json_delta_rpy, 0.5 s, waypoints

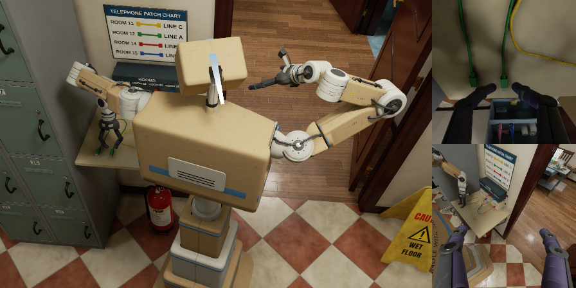R 248 -125 587, 48 64 -60, 84 -53 12, 126, tips 0 -74 146, 0 74 147. L 179 539 41, -28 -8 -96, 26 -96 0, 27, tips 0 22 146, 0 -21 147. Base. Camera -798 -248 1383, 64 18 -74, 32 -95 4

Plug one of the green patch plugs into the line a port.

{"right": {"position": {"x": -0.1, "y": 0.2, "z": 0.0}, "rotation": {"roll": 0.0, "pitch": -0.1, "yaw": 0.0}}, "left": {"position": {"x": -9.0, "y": -3.1, "z": -27.1}, "rotation": {"roll": 0.0, "pitch": -0.1, "yaw": -0.1}, "grip": 0.00, "thumb": {"thumb_x": 0.0, "thumb_y": -9.8, "thumb_z": 0.0}, "index": {"index_x": 0.0, "index_y": 8.8, "index_z": 0.0}}, "base": {"forward": 0.4, "left": -0.2, "turn_left": 0.0}}
